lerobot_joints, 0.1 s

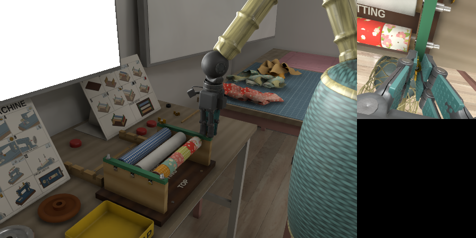R joints 154 10 31 131 -38 -36 56, 512 -46 898, 0 1 -100, 3 -100 -1, 10. Torso joints 501. Base. Camera 19 851 1394, 52 -75 -41, -81 -58 4
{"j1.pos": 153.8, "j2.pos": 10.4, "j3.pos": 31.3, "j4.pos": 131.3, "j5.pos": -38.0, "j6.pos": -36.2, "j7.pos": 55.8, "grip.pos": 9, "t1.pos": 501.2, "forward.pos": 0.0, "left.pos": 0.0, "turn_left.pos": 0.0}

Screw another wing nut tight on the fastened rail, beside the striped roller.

{"j1.pos": 150.4, "j2.pos": 15.2, "j3.pos": 35.4, "j4.pos": 131.2, "j5.pos": -46.0, "j6.pos": -40.9, "j7.pos": 37.7, "grip.pos": 38, "t1.pos": 500.0, "forward.pos": 0.0, "left.pos": 0.0, "turn_left.pos": 0.0}
